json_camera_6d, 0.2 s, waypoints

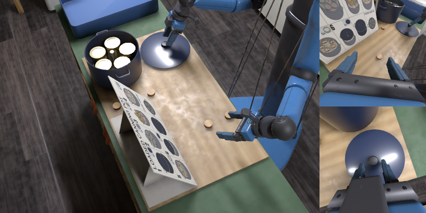R 37 -311 1680, -35 62 71, -24 -79 57, 50. L 239 66 1312, -66 -1 75, 53 -72 45, 86. Base. Camera 1288, -6 -57 -82
{"right": {"position": [0.037, -0.311, 1.680], "rotation": [-0.906, -0.030, -0.422, -0.238, -0.788, 0.568], "gripper": 0.050}, "left": {"position": [0.239, 0.066, 1.312], "rotation": [-0.539, -0.692, -0.480, 0.526, -0.722, 0.450], "gripper": 0.086}, "base": [0.000, 0.000, 0.000]}

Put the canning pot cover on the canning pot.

{"right": {"position": [0.029, -0.299, 1.697], "rotation": [-0.904, -0.030, -0.426, -0.242, -0.786, 0.569], "gripper": 0.050}, "left": {"position": [0.239, 0.066, 1.312], "rotation": [-0.533, -0.696, -0.481, 0.526, -0.718, 0.456], "gripper": 0.086}, "base": [0.000, -0.001, 0.000]}
